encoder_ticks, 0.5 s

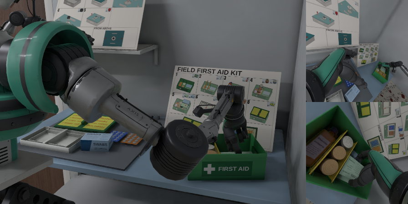R joints 6 57 9 92 54 -73 -30, 455 -531 55, -14 -34 -93, 91 33 -26, 75, tips 15 2 124, 23 92 125, 7 92 126, -10 41 62, -21 40 58. L joints 50 41 -19 127 75 -70 67, 439 34 386, -10 -83 -55, -98 17 -7, 96, tips 15 12 123, 21 -106 124, 4 -106 125, -13 -107 122, -28 -104 102. Torso joints 265. Base. Camera -470 -656 507, 87 39 -29, 41 -91 -1
2117,2699,2152,3098,2662,1215,1709,75,15,2,124,23,92,125,7,92,126,-10,41,62,-21,40,58,2614,2513,1829,3493,2906,1251,2815,96,15,12,123,21,-106,124,4,-106,125,-13,-107,122,-28,-104,102,265,0,0,2048

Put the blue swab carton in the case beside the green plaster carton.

2178,2712,2090,3083,2638,1169,1741,75,15,2,124,23,92,125,7,92,126,-10,40,66,-21,40,59,2613,2513,1829,3492,2907,1251,2814,96,15,12,123,21,-106,124,4,-106,125,-13,-107,122,-28,-104,102,265,0,0,2048
